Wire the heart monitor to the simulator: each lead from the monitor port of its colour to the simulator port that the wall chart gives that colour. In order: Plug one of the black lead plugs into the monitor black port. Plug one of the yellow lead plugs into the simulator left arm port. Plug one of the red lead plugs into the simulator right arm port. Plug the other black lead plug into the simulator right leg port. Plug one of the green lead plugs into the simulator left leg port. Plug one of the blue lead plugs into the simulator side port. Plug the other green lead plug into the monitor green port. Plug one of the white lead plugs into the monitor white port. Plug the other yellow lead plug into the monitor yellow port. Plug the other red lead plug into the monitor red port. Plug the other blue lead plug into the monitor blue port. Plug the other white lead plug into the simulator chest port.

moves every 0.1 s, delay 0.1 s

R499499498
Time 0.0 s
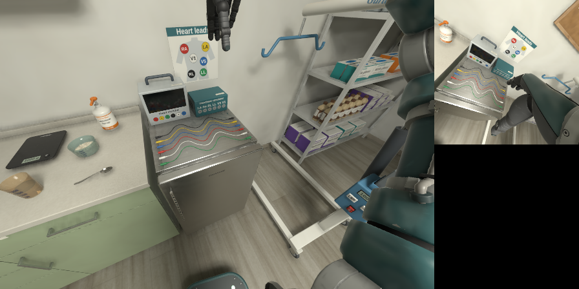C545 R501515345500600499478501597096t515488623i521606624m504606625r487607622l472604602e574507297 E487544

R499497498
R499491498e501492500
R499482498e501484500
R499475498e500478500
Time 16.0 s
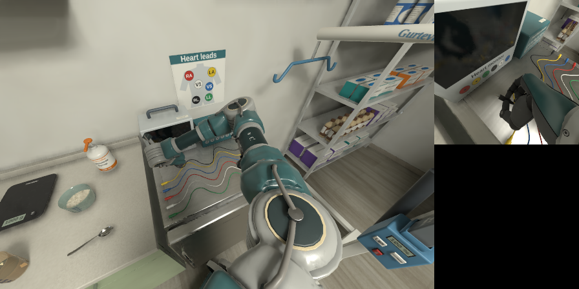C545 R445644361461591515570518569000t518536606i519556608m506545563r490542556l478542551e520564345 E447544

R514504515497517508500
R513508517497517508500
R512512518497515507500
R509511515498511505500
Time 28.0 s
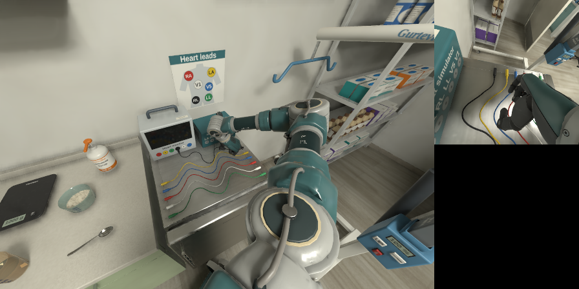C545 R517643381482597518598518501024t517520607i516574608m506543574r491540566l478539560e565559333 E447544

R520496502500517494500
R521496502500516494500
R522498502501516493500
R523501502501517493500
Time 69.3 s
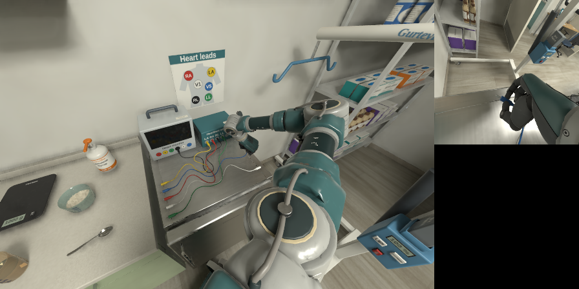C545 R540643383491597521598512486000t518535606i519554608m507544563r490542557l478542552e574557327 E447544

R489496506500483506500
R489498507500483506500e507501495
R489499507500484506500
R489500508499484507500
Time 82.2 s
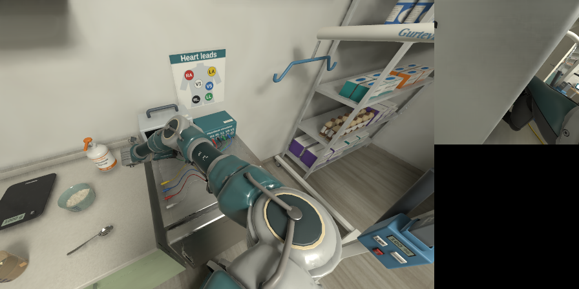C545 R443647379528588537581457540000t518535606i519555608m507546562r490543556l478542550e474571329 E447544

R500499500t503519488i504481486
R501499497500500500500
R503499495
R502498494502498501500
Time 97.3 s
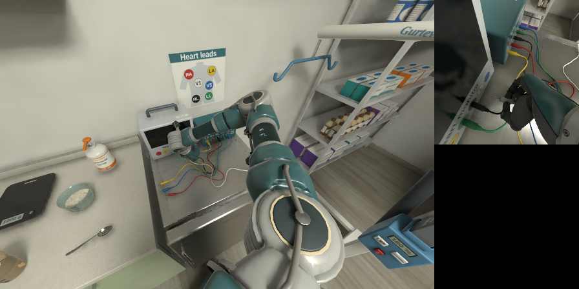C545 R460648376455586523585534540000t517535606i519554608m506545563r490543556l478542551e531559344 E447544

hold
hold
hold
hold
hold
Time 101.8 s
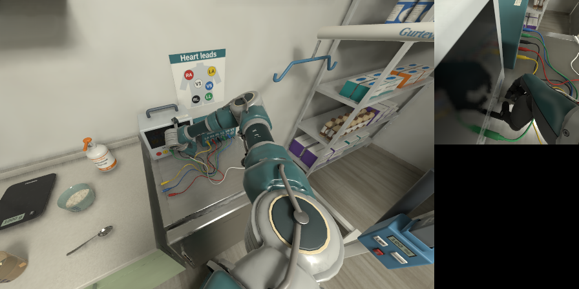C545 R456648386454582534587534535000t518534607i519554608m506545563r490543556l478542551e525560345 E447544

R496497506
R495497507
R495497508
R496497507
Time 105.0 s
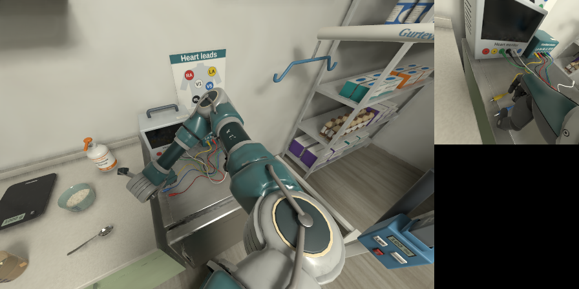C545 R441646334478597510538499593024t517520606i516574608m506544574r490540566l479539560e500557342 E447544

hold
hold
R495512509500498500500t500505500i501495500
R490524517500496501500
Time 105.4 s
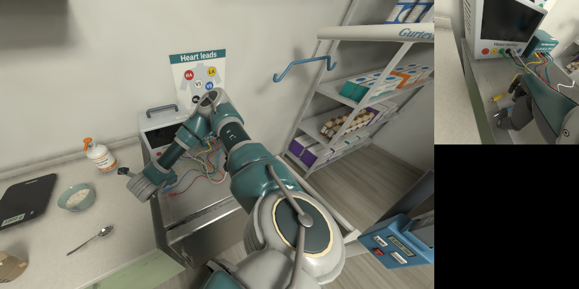C545 R440648335478597509537500593023t517521606i517573608m506544574r490540566l479539560e500557342 E447544

R492528515i500495500e494511498
R496522506t500502500i500495500
R499512500t500502500i500495500
R501503498500500500500i501495500
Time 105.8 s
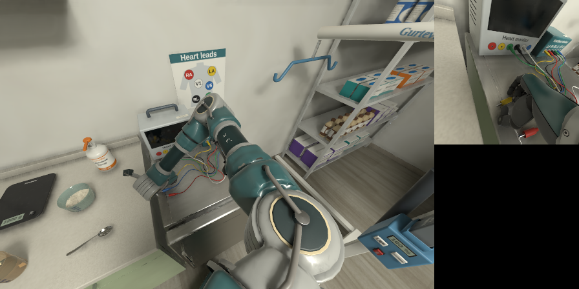C545 R437656339477597509535500594015t517525606i517567608m506544574r490540566l479539560e498560341 E447544

Rt501503500i501495500
Rt501503500i501495500
Rt500504500i500495500
Rt500504500i500495500
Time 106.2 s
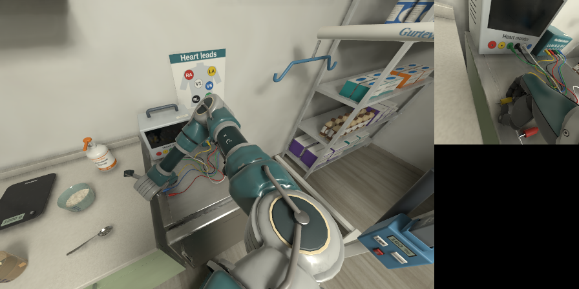C545 R438657339477597508535500594008t518529606i518560608m506544574r490540566l479539560e498561341 E447544

Rt500504500i500495500
Rt500504500i501494500
Rt500504500i501494499
Rt501503498i501496497
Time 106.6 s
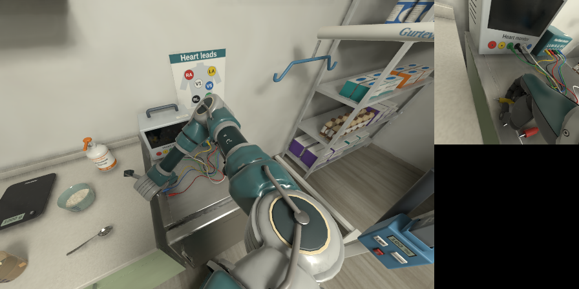C545 R438657339477597508535500594002t517532607i519555609m506544574r490540566l479539560e498561341 E447544

R500500499t501511493i502490492m500500497r500501498l501501498
Rt502518488i503484487r500500497
Rt502519488i504483487m500500497l501500497
Rt501520489i504481487m500500497r500500497l500500497
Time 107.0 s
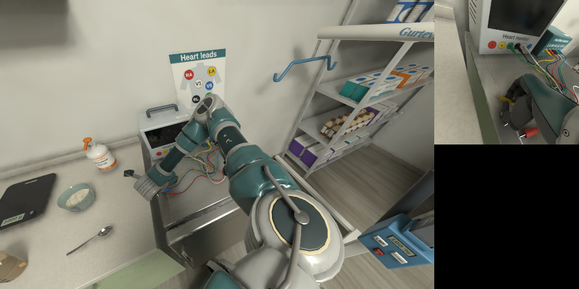C545 R438657339477597508535500594000t519535605i519555607m506544572r490540564l479539558e498561341 E447544

Rm500500497r500500497
Rm500500497r500500497l500500498
R500496499t501519488i504480486m500500497r500500497l501501498
R500488499501501500500
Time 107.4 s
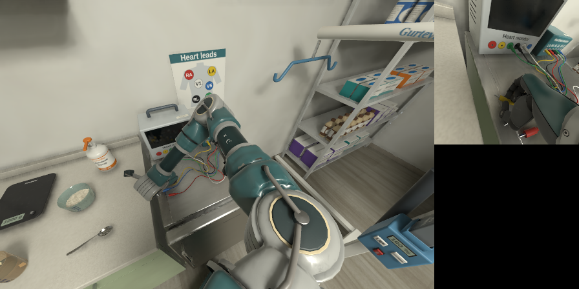C545 R438657339477597508535500594000t519535606i519555608m506544568r490540561l479539555e498561341 E447544

R501481501501504499500m500500497r500501497l500501498
R502482506503510497500
R502486510504516495500m500500497l500501498
R502492512505518494500
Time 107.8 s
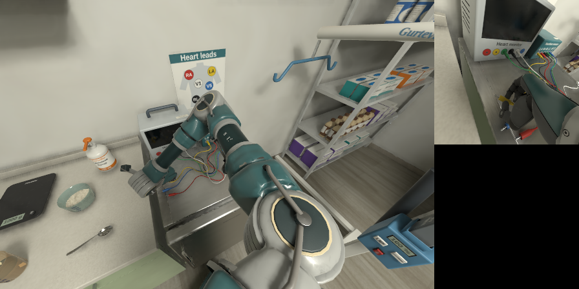C545 R438650342481597513544496590000t519535606i519554608m506544565r490541558l479541552e497558342 E447544

R502494512505518495500m500501498r499501499l500501499
R504497511505517495500
R504497511504517495500
R503497511504518495500r500502499
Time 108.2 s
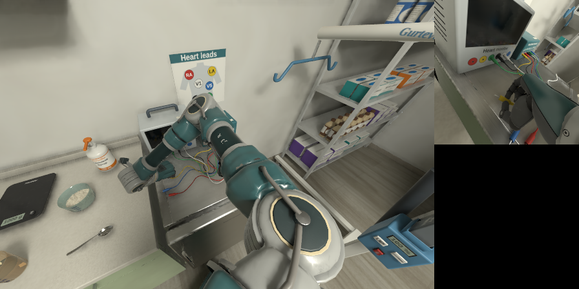C545 R440648348494597524567486573000t519535606i519554608m506545563r490542557l478542551e490560339 E447544

R502497511505518495500
R502498512505517495500
R503498513505517495500
R504497516505517495500
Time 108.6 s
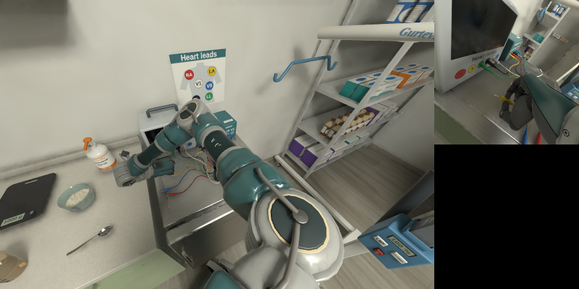C545 R442647353507595529580477556000t519535606i519554608m506545563r490543556l478542551e486563337 E447544

R504497514504514495500
R502498508502508498500
R501499501
hold
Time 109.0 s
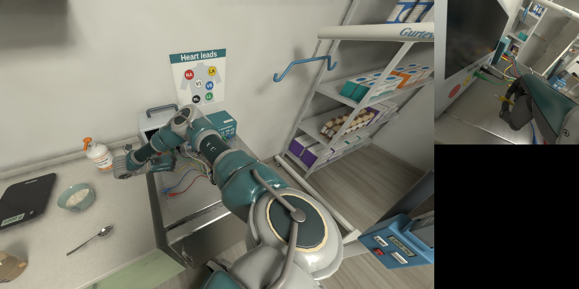C545 R443647358516594531587471541000t519535606i519554608m506545563r490543556l478542551e482565334 E447544

hold
hold
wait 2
R492499515499498499500
R485499532499497498500
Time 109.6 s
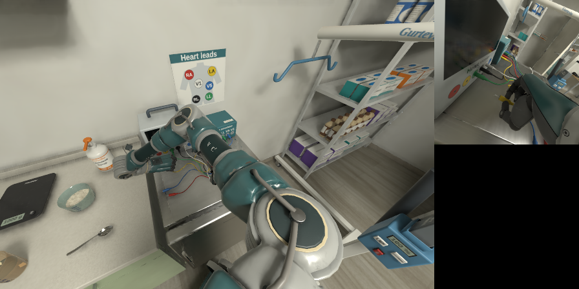C545 R443647358516594531587471541000t519535606i519554608m506545563r490543556l478542551e482565334 E447544

R483499537499498498500
R485500531
R490499520
R495498511
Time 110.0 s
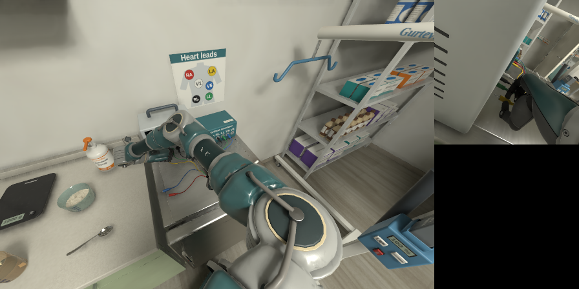C545 R436647373518594530585470543000t519535606i519554608m506545563r490543556l478542551e476568330 E447544

hold
hold
hold
R498500503501502500500
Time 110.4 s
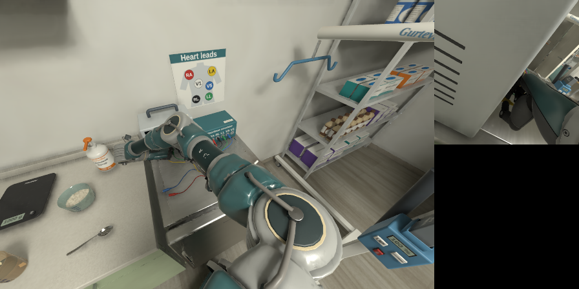C545 R435647375517594530585470544000t519535606i519554608m506545563r490543556l478542551e475569329 E447544

R497499507502505501500t500518489i504481486
R496499508
R497499508t500517489i504482486
R498499507
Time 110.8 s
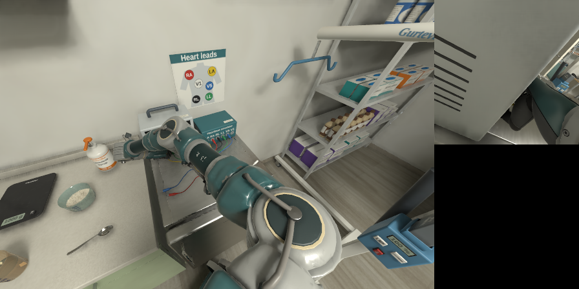C545 R434647378518593531587470539000t518535606i519554609m506545563r490543556l478542551e472571328 E447544

hold
Rt502517490
hold
R500499502t502513493i503486490
R501499500t501504498i501495497
R502499497t500499500i500501500
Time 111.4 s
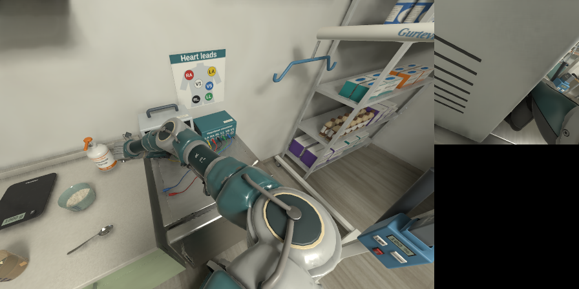C545 R434647379518593531587470539000t516535606i519555609m506545563r490543556l478542551e471571327 E447544

R503499496t500499500
R503498496t500498500i500502500
R504487492t500497500i500502500
R507476485t499494500i499507500m500500502r500499501l500499501
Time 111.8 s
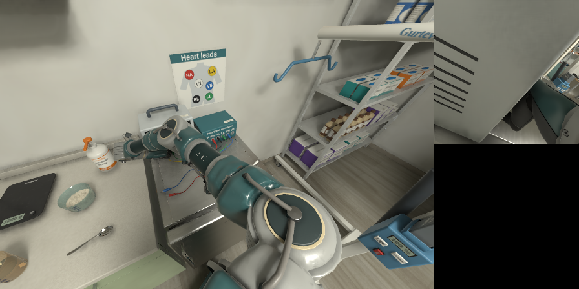C545 R435646377518593531587470540002t517533606i519556609m506545563r490543556l478542551e473570327 E447544

R512475473499499501500t499489500i498512499m500499506r500500503l500498504
R516483462498496501500t499489499i498515499r500499504l500499503
R516491457498492503500t500492500m500500506r500498507l501499505
R515497456497488504500t500497500m500500506l501499504
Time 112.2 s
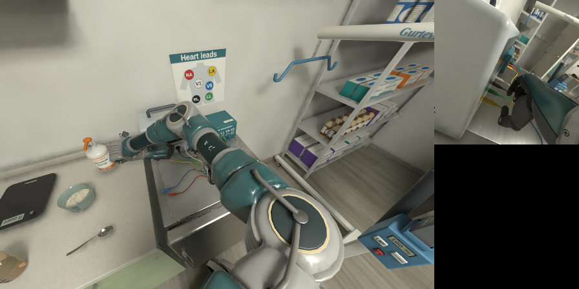C545 R439638367516594531586472542018t516523606i517568608m506544568r490543559l478540554e481561334 E447544

R514500457496485505500r500500503l501499504
R513501460495484506500r500500502l500500502
R512502463495484506500m500500501r500500502l500500502
R512503464495485505500m500500501
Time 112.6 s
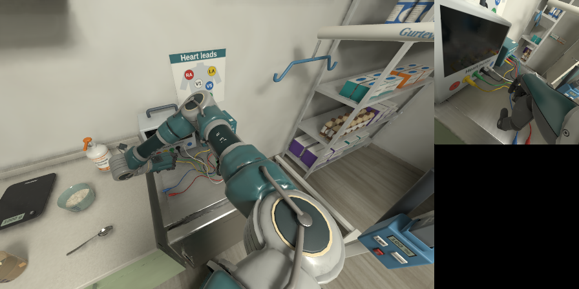C545 R444638350503596528578480560024t516520606i516574608m506544573r490541564l479539558e491557339 E447544

R511504464495485505500
R511504464495484505500
R512507462495484506500e511500504
R513510461496485506500e506501502
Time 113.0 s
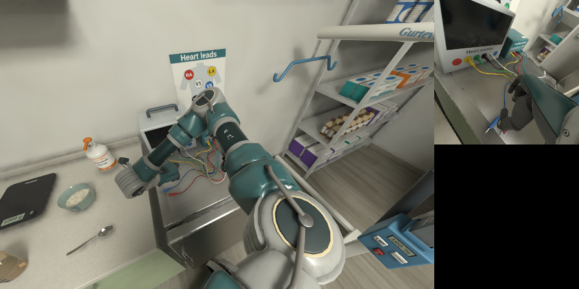C545 R448639335490597520563491577024t516520606i516574608m506544574r490541566l479539560e497556341 E447544

R512513463497487504500e502507501
R510515469497490503500e499512499
R506510481498495502500
hold
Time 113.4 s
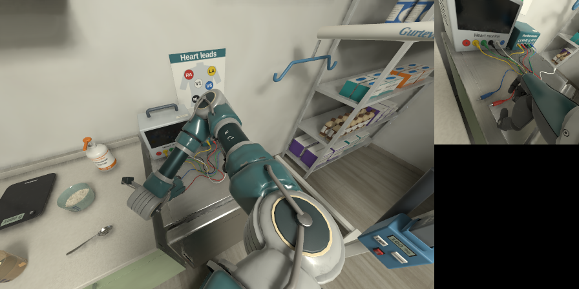C545 R452644321480597513548498588024t516520606i516574608m506544574r490541566l479539560e498558342 E447544

hold
R500500499
R499502501t500502500i500497500
R495512510500499500500t501504500i501495500
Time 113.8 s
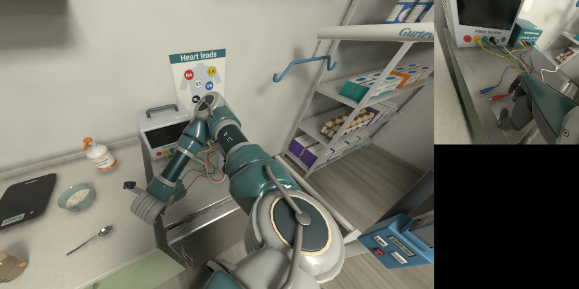C545 R453646319479597512547500588023t516520606i516573608m506544574r490541566l479539560e498560342 E447544

R492522518500498500500
R493526515t501504500i501495500
R497523507i500495500
R499513500t500502500i500495500
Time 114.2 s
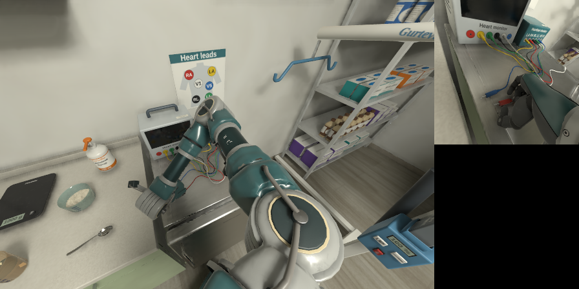C545 R450656325479597511545500589015t517525606i518567608m506544574r490541566l479539560e498564341 E447544

Rt500502500i500495500
Rt500503500i500495500
Rt501503500i501495500
Rt501504500i501495500
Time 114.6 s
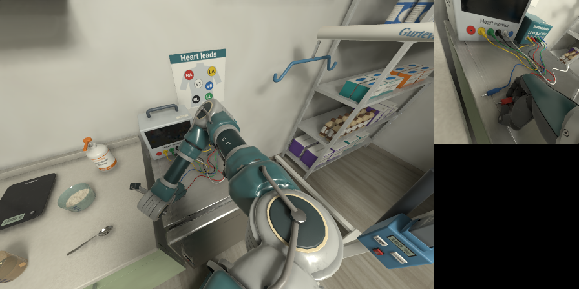C545 R450657325479597511545500589009t517528606i518561608m506544574r490541566l479539560e498565341 E447544

Rt500504500i500495500
Rt500504500i501495500
Rt500504500i501495500
Rt500503498i501496497
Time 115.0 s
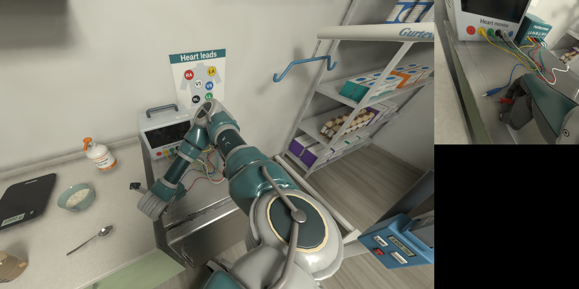C545 R450657325479597511545500589003t518532607i519556609m506544574r490541566l479539560e498564341 E447544

Rt501511494i502490493m500500497r500500498l500500498
Rt502518489i503484487r500500497l501500497
Rt502519489i503483488m500500497
Rt502520489i502481488m500500497r500500497l501501497
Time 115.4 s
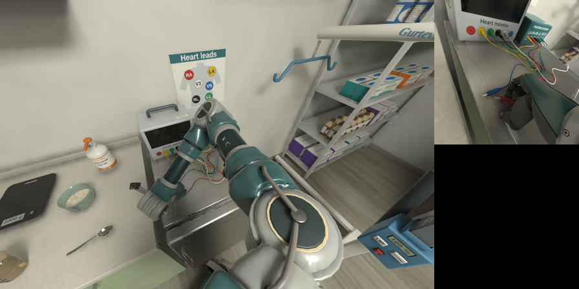C545 R450657325479597511545500589000t518534605i520555607m507544572r490541563l479539558e498564341 E447544

Ri503481488m500500497r500500497
Rm500500497l500500498
Rt502519488i504481486m500500497r500500497l500500498
R500495499
